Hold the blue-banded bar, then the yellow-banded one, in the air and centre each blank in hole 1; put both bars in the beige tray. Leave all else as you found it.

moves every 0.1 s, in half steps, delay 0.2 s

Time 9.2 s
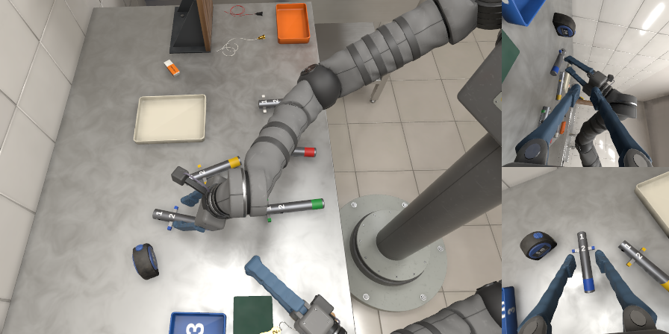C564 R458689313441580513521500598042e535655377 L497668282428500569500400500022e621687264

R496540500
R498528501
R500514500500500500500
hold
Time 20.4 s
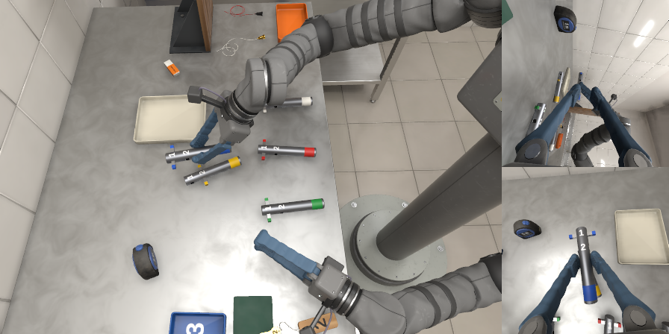C564 R465674347441580489482500598024e539658419 L502669294418501557500400500022e630694280

R436512612501510502500
R435512615499510503500
R436512612498510501500
R437514611498510501500
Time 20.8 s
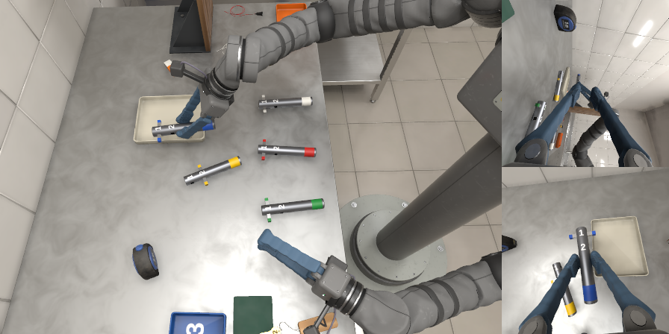C564 R454676366440580493488500599024e542655430 L503668294418500557500400500022e632695281

R439522606500510500500e512490530
R443534600501510502500
R454544581501508502500
R470550554501506502500
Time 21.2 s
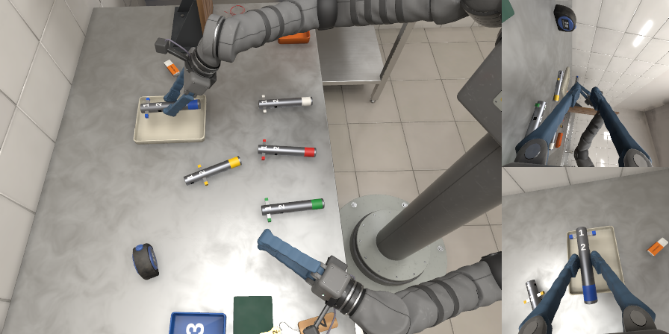C564 R443680384440580495493500600024e544652437 L503668294418500557500400500022e632695280

R487544528
hold
R501510502
hold
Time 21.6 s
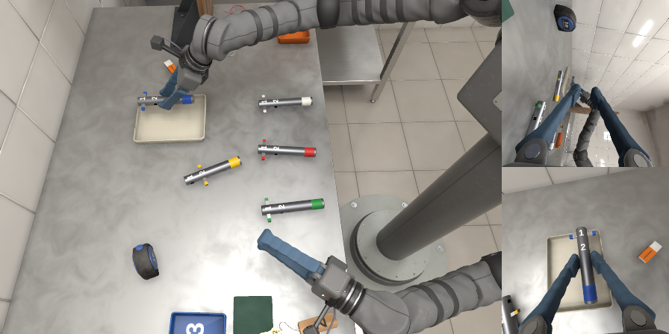C564 R438688393439580498496500600024e546653439 L503668294418500557500400500022e632695280

hold
hold
hold
R502512499
R503526501
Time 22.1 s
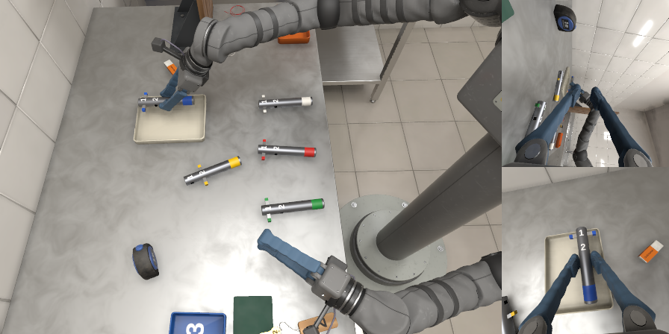C564 R438689393439579498496500600024e546654440 L503668294418500557500400500022e632695281

R503538501
R503536501
R503526501
R502518499
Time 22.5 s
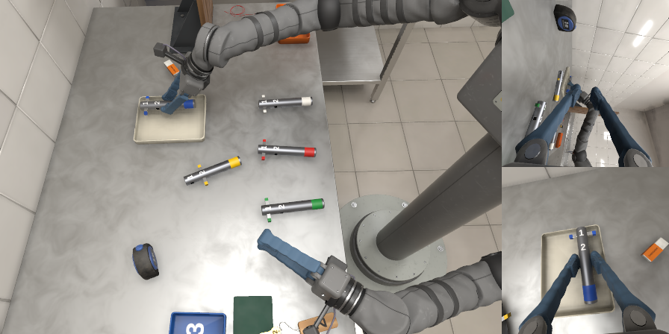C564 R438693394439580498496500600024e547655440 L503668294418500557500400500022e632695281

hold
hold
hold
R500500500500502500516
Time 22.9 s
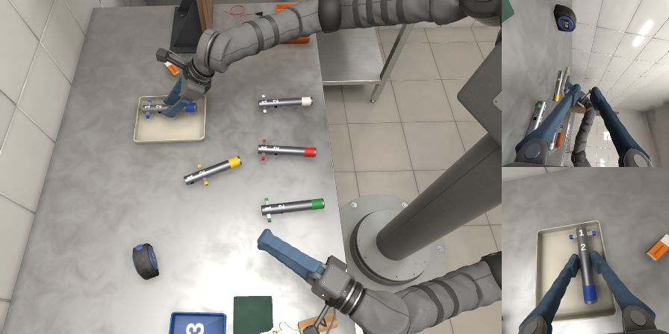C564 R438697394439579498496500600024e548656439 L503668294418500557500400500022e632695281

hold
hold
R500500500500500500500
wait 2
R500498500
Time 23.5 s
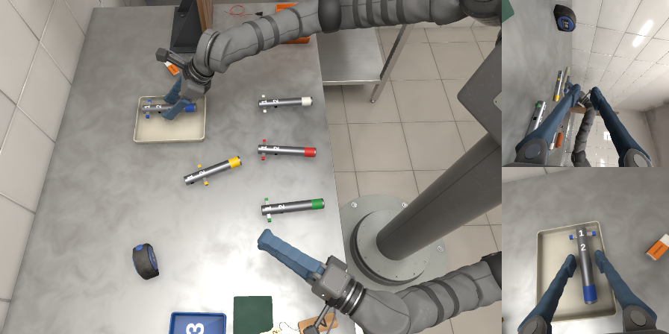C564 R438697394439579498497500600040e548656439 L503668294418500557500400500022e632695281

R500480500
R503456496
R515434484500496500500
R530426464499492498500
R550446437501484497500
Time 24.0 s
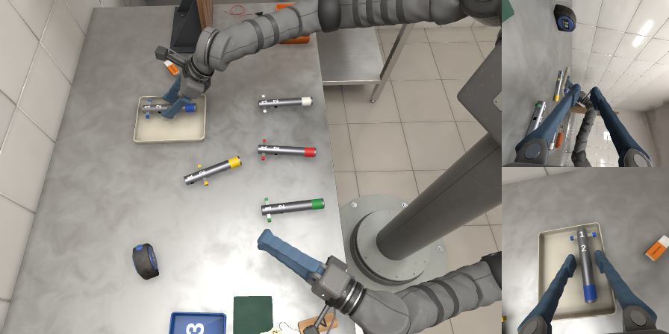C564 R438694393439579498497500600040e547655439 L503668294418500557500400500022e632695281

R567474411501480497500e501508493
R579500396502476495500e505520487
R585510389500474496500e504524480
R585510389500474496500e501522478
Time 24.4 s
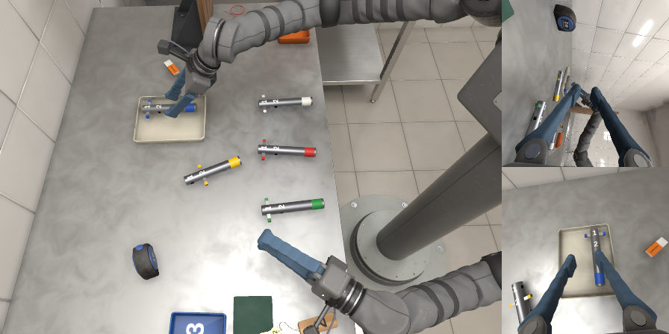C564 R445684385440580494490500599040e546653440 L503668294418500557500400500022e632695280

R586512387500474496500e499524474
R585512389500474496500e498524468
R584512392502474495500
R573510406500478496500
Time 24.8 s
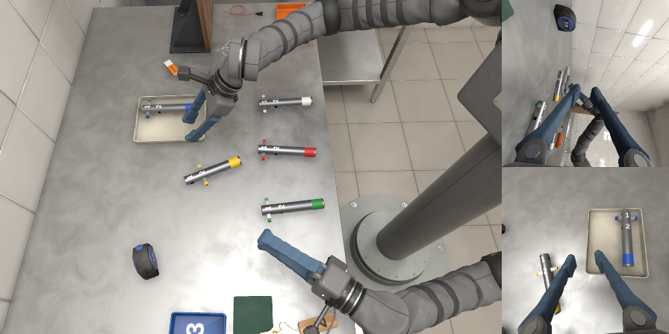C564 R459686366443581486475500597040e547657437 L503668294418500557500400500022e632695281

R559508424500482496500
R537504452
hold
hold
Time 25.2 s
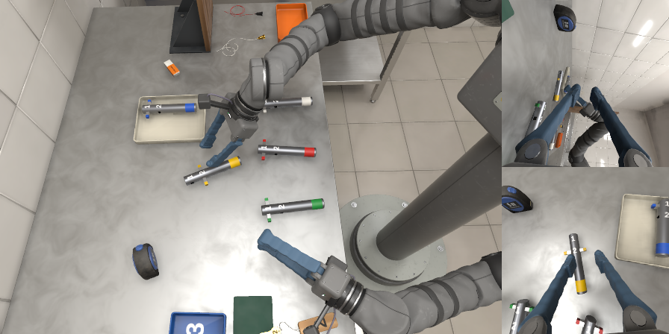C564 R471688350447582479463500593040e546661432 L503668294418500557500400500022e632695281

hold
hold
hold
hold
hold
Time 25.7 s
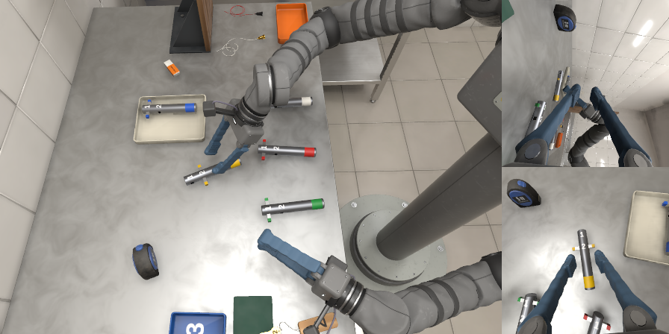C564 R474688347448583478461500592040e546661430 L503668294418500557500400500022e632695281

hold
R490518494
R483536488501498502500
R483550488
R489552492
R494540496
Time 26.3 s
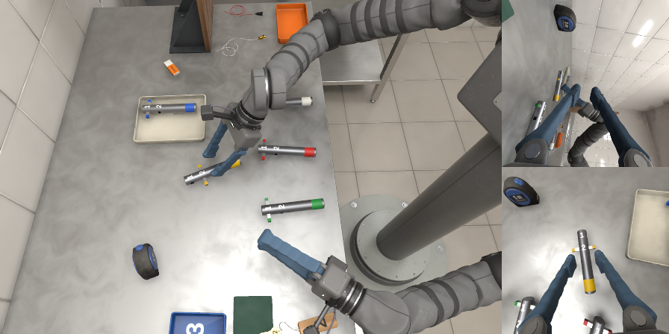C564 R472691346448583478460500592040e546662429 L503668294418500557500400500022e632695281

R499528498
hold
hold
hold
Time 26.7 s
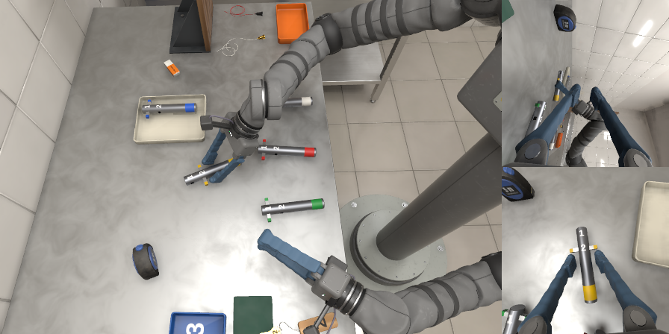C564 R471697345448582478460500592040e547664428 L503668294418500557500400500022e632695281

hold
R498500501500500500460
hold
hold
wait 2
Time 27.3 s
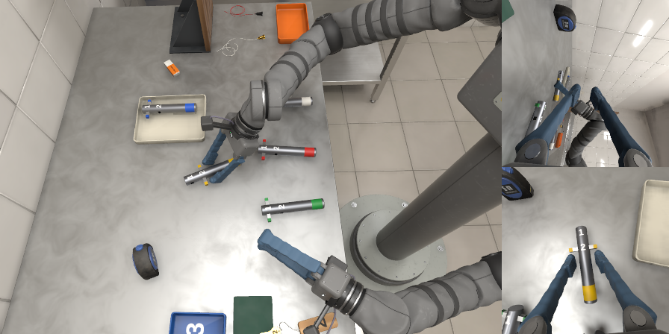C564 R471698345448582478460500592038e548664428 L503668294418500557500400500022e632695281

hold
R500490500e500502496
R500474500
R501450497 L490500507
R502422495 L472500520
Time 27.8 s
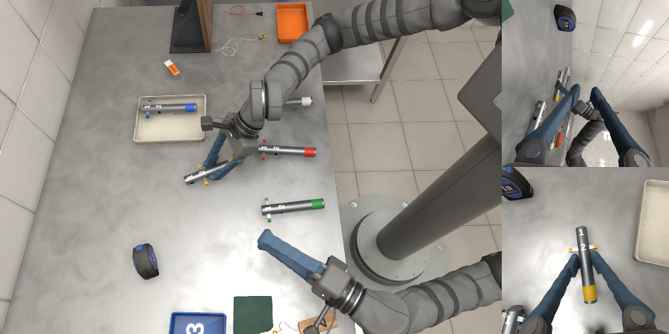C564 R471698345448582478460500592024e548665428 L503668294418500557500400500022e632695281

R506406484 L444500540
R513400467500498500500 L417500559e439474511
R520404449500496500500 L401500571e427464510
R527412434 L392500575e421456502
